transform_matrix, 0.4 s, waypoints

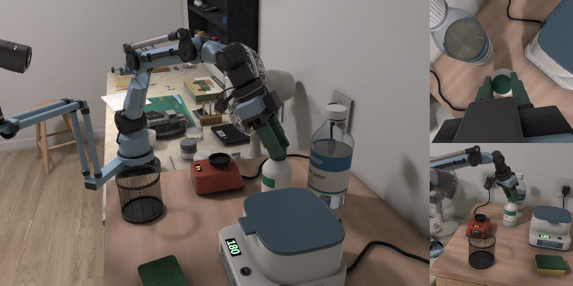R 526 -213 151, 50 -2 -87, -4 -100 0, 34. Camera 674 -913 519, -35 82 -45, 93 37 -3
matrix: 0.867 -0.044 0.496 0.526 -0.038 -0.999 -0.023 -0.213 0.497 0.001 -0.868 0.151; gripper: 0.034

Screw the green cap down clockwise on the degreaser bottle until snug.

matrix: 0.741 -0.521 0.423 0.529 -0.451 -0.853 -0.260 -0.214 0.497 0.002 -0.868 0.141; gripper: 0.000
